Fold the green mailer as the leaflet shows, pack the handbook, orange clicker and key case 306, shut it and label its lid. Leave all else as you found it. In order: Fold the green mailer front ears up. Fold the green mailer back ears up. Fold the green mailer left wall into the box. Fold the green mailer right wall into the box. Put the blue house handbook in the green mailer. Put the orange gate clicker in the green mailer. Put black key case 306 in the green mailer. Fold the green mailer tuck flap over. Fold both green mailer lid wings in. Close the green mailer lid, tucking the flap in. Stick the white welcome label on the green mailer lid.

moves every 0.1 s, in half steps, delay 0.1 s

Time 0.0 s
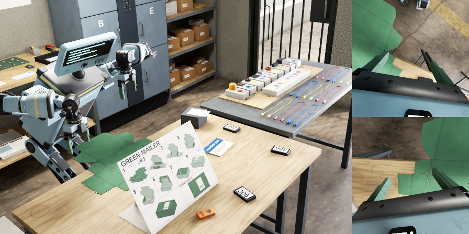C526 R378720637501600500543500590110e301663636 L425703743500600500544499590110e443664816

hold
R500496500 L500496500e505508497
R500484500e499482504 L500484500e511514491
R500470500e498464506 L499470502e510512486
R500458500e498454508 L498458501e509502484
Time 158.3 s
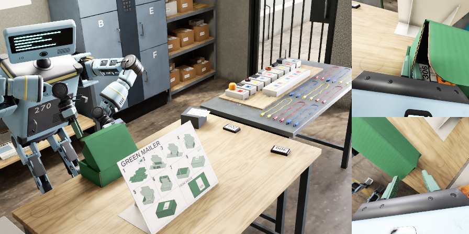C526 R387699629530593479524472407060e297635618 L429730660566540436430501428003e434661741

R557498525516446538500
R552502521516452532503
R545502517515456527500
R526502510510474515500
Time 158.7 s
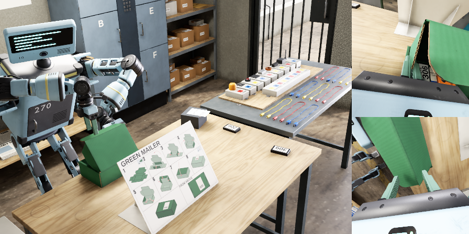C526 R399699635505600498564495424064e319642627 L429730660566540436430501428003e434661741

R510500503503492505500
hold
hold
hold
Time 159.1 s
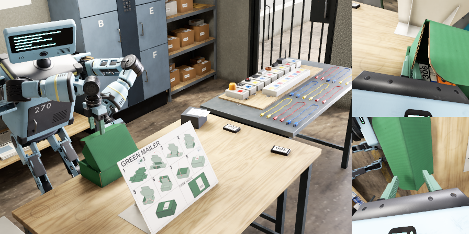C526 R402699636497600502573504432063e327646631 L429730660566540437430501428003e434661741

hold
R500522500499500498497
R498542501499500498493
R496544501499500498500
R498534501497500497496
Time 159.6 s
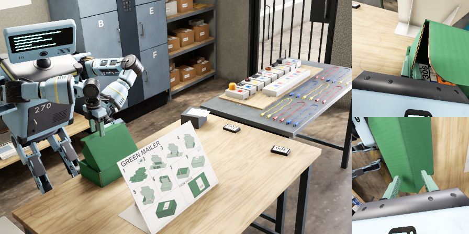C526 R402703637499600502573502432056e326647630 L429730660566540436430501428003e434661741

R498532501495500496500
R497530503497500497500 L500502500502500501534
R498518501499498498500
R500506500
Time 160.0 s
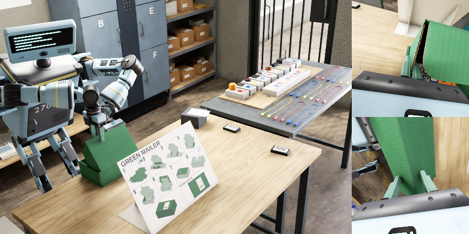C526 R401710637501600499573499432053e324649627 L429730660566540436430501428009e434661741

R500502500500500500497 L501498498
R500502500500500500496
R500502500
hold
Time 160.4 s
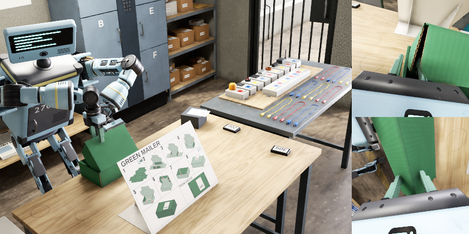C526 R401711637502600499574498432050e324649627 L429730660566541437430501428037e434661741

hold
L496498505500500500503
L474484526
R500502500500500500503 L452470551e502480509
Re500500500 L452462565e503470520
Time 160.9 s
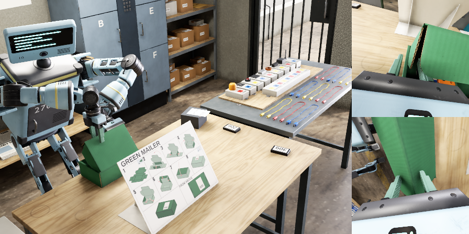C526 R401711637502600499574498432050e324649627 L427728662566541437430501428040e434660742

L468462568502502499506e510468536
L504466572510506503500e518460576
R500500500497500497496 L536466569516508509500e526460620
R497510503489502488500 L547468555520504516500e524482632
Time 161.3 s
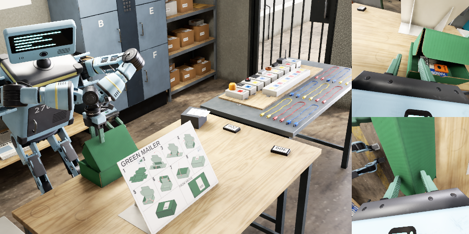C526 R401711637502600499574498432053e324649627 L421720677564543436429503430046e436653751

R494518507479502479497 L543468537521498523500e514494612
R491524508474500474500 L536468525522494525500e503488582
R492524506474500474497 L530470517519492526500e498486558
R492526506474500474500 L529472515519492526500e497490545
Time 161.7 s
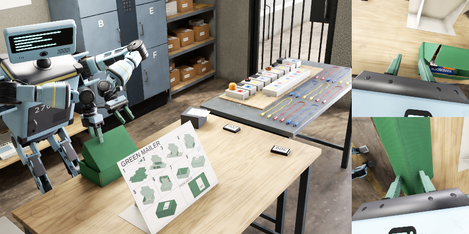C526 R400714638516598485571479433048e319645625 L430713687556561445428503430046e440649775

R492528506474500474497 L527474514518492526500e499500533
R493528504474500474500 L516482509512496516500e499502516
R493530504474500474500 L505496504505498506500
R490536505474500474500
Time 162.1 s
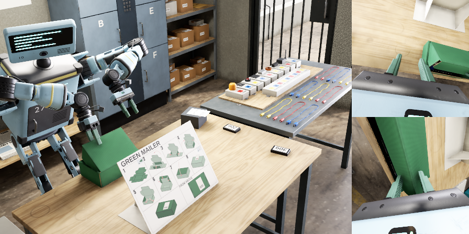C526 R398719640535588468564452440043e316640625 L435708689547576456431500427046e439649783

R490540507478500477504
R490530507495500494500e513508506
R492516506513502514500
R492508506521502523500
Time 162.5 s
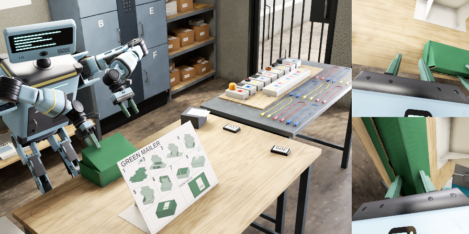C526 R396727642547577457557437448048e319642626 L435708689547576456432500427046e439649783

R492508506524500524505
R494508507524500524500
R493510509522500525500
R493512509522500525500
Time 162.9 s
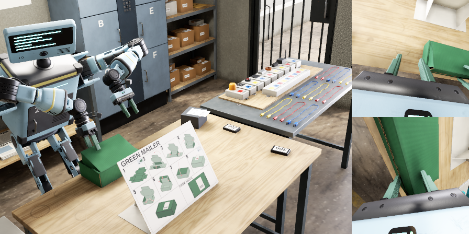C526 R395728643533590470566456439054e317643625 L435708689547576456432500427046e439649783

R493512509524500524504
R493514509524500524500
R494514505522500525500
R496514505522500525500
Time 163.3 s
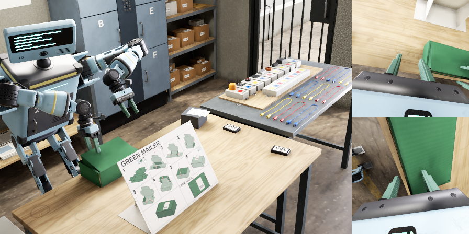C526 R393730645515598486571479433058e319648623 L435708689547576456432500427046e439649783

R497516503522500523500
R497516503515498515500e513520504
R499516502
R499514502500500500500
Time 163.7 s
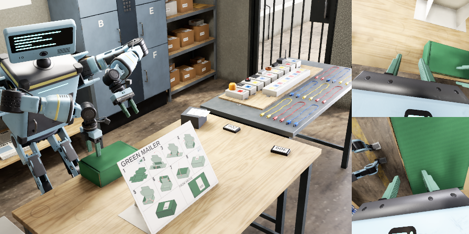C526 R392733645500600500573500432058e322654624 L435708689547576456432500427046e439649783

R499514502
R500510500
hold
hold
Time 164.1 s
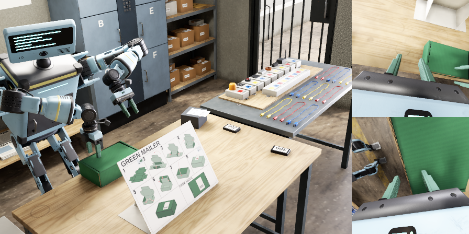C526 R393735645501600500573499432058e322655624 L435708689547576456432500427046e439649783

R496474491502500499497 L494510507513474514500
R492444477502498494491 L488520513525448528500
R477444456501498488500 L479520515530438532500e488476418
R458464442501498482493 L477520516530436532500e487484421
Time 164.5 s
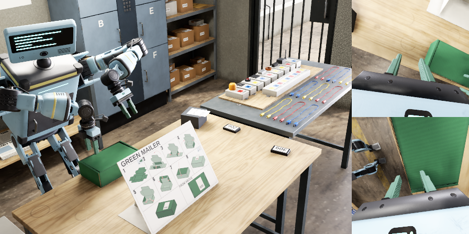C526 R391727642504600500574497433049e319652622 L434711691545586478452502412046e439647775

R452474434502498478500 L477518516530436532500e489496430
R453474432500498477493 L475518516530436532500e491508437
R454478435500498479500 L475518516529438531500e493514446
R454476435502500478493 L473516515529438531500
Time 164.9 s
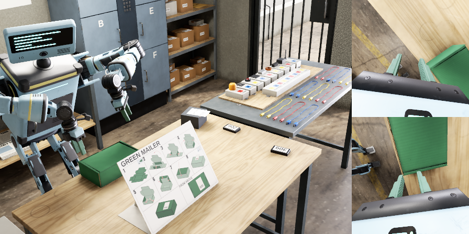C526 R381721628520598501573485434035e299649612 L429715695524595517497518402046e436646760

R454476437502498478500 L473514513530438532500
R457478440500498479500 L472514511530438532500
R473486463 L471512508529438531500
R491494487 L471512508529438531500
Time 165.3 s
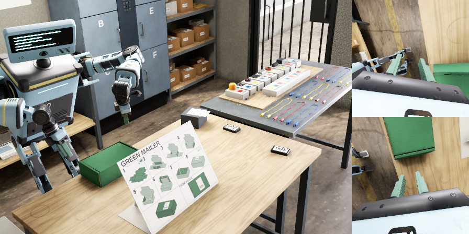C526 R371716614536593502571474434028e277652607 L423718698488590541534543416046e436651751

R502498501500500500500 L473512507529438531500
R502500501 L474510505529438531500
L472508502530436532500
L475508499527442529500
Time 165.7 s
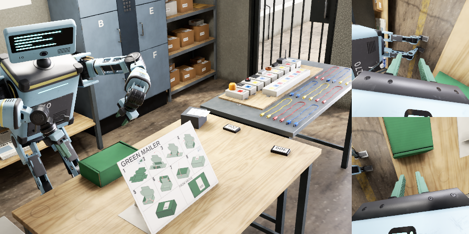C526 R371716614536593502571474434028e275653607 L416720699447573544554569451046e437660749

L485504500515464519500
hold
hold
hold
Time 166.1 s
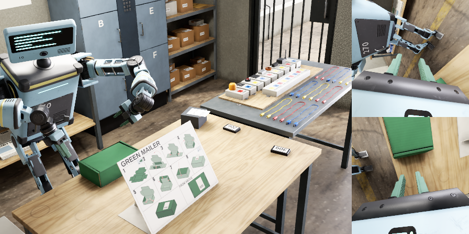C526 R371716614536593502571474434028e275653607 L414720699431562537554579471046e439666752

hold
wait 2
B502503500
L500500500502500501500 B503506500
B505509500
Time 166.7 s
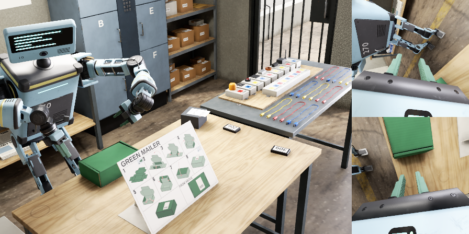C526 R371716614536593502571474434028e276653607 L414720699431562537554579470046e439665752

L502502501500500500500 B507512501
B509515501
B510518501
B511521501
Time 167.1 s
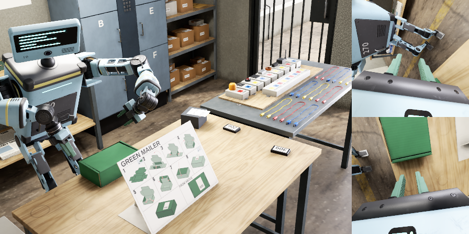C526 R377716616536593502571474434028e281653608 L420720701431562538554579471046e445666753

B513523501
B515525501
B516528502
B517530502
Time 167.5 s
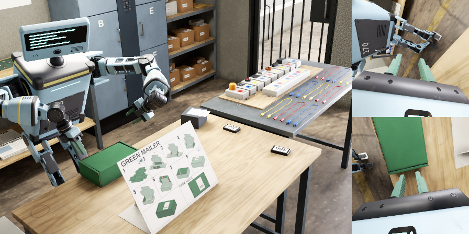C526 R389716619536593502571474435028e293653611 L431720704431562537554579471046e456665757

B518532502
B519533501
B519535501
B520536502
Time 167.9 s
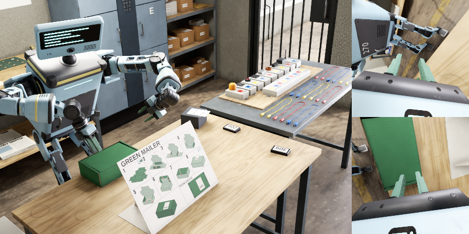C526 R405716624536593502571474435028e309653616 L446720709431562537555579471046e471665762

B521537502
B522538502
B522539502
B522540502
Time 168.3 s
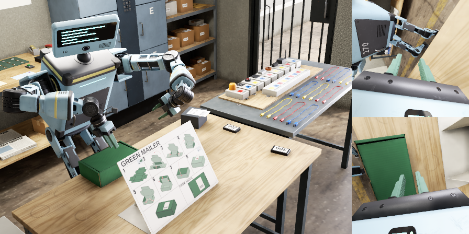C526 R423716630536593503572474435028e327653621 L464720715430562537555579471046e489666768

B522540502
B522539502
B522538502
B521538502
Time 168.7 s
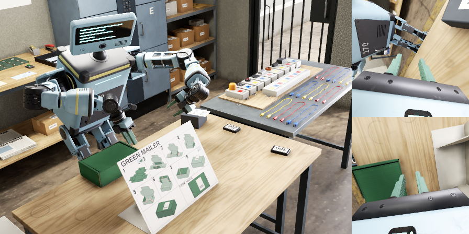C526 R443716636536593503572474436028e347653627 L484721722430562536555579472046e508666775

B521537502
B520536502
B520535502
B519533502
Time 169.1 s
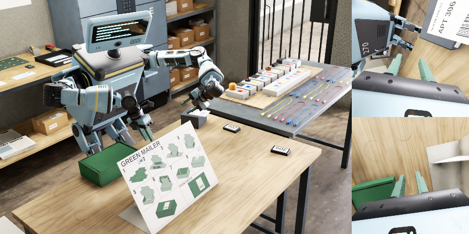C526 R462716642536593503573474436028e366653632 L502721729430562536555579472046e526666782

B518531502
B516529501
B515527501
B514525501
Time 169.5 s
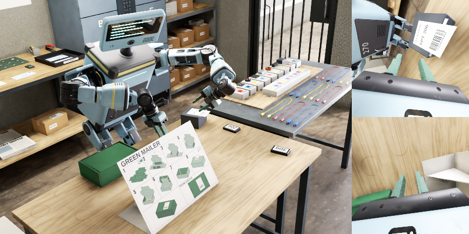C526 R478716647536593503573474437028e382653637 L518721734430562535555579472046e541666787

B513523501
B511520501
B510517501
B508514501
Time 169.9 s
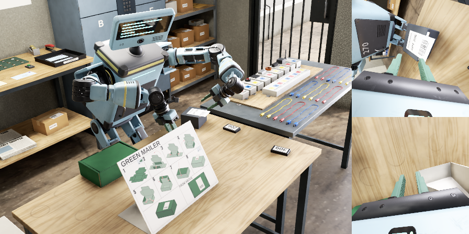C526 R490716651536593503573474437028e394653641 L529721738429562535555579473046e552666791

B506511501
B505508501
B503505500
hold
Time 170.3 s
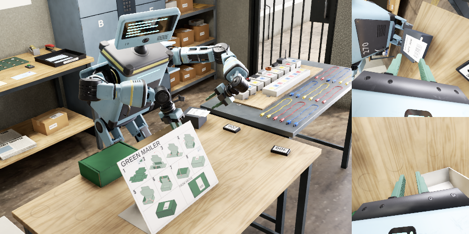C526 R496716653536593503573474437028e400653642 L534721740429562535555579473046e557666793

hold
hold
hold
hold
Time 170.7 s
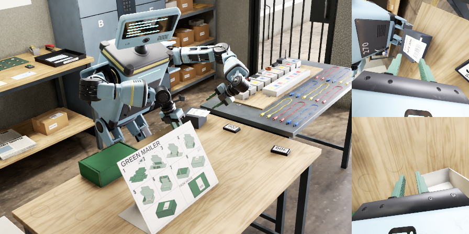C526 R496716653536593503573474437028e400653643 L535720740429562535555579473046e558666793

L502536499500502500500
L500568500500504500497
L488568507
L478548512
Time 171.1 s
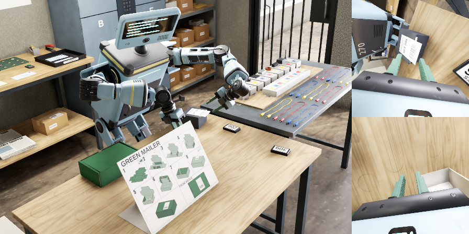C526 R496716653536593503573474437028e400653643 L535728740430561536555579472043e558670792

L473534515
L471522515500500500484
L481508509
L490496505500500500485
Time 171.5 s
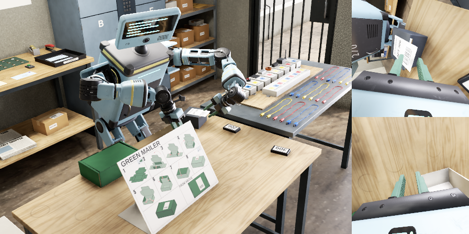C526 R496716654536593503573474437028e400653643 L529736743430561536554579472029e558673794

L493490504
L490490505500500500485
L488490507
L485494508
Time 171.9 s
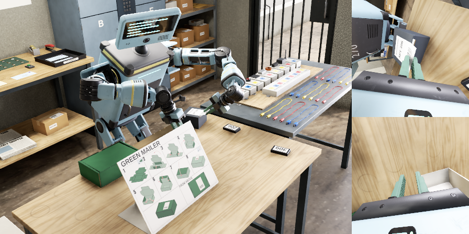C526 R496716653536593504573474437028e400652643 L528734743430562535555578472004e559671795

hold
L493502504
L490486505
L486466506
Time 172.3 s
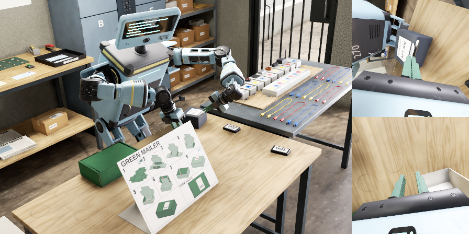C526 R496716653536593504573474437028e400653643 L527733744430562536555579472000e559671796

L488448505
L490442505
L493434504
L493430504
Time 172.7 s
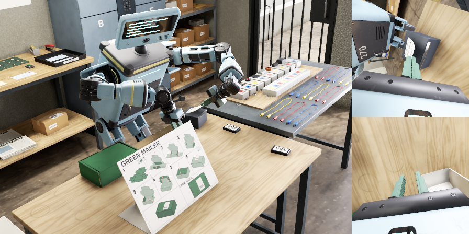C526 R496716654536593503573474437028e400653643 L524723746430562536555579471000e559666799

L492426506
L492430506
L495456503e496474507
hold
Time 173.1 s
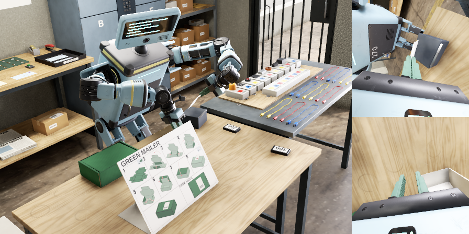C526 R496716653536593504573474437028e400653643 L522708747430562536555578472000e559658802

hold
hold
hold
B499498500
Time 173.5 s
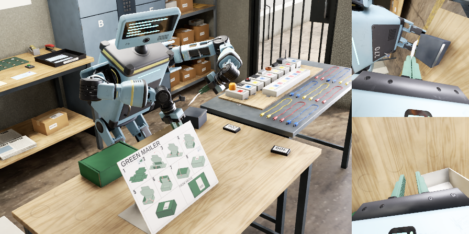C526 R496716653536593504573474437028e400652643 L522706747430562536555579472000e559657802

B497495500
B495492499
B493489499
B491486499
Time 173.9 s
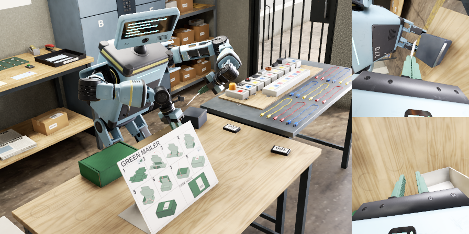C526 R494716653536593503573474437028e398652642 L520706746430562536555579472000e556657802

B490483499
B488480499
B486477499
B484475499
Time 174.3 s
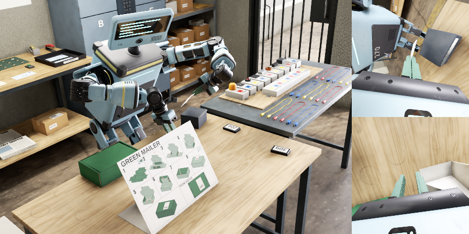C526 R485716650536593503573474437028e389652640 L512706743430562536555579471000e548657799

B483472498
B482470498
B481468498
B479467498
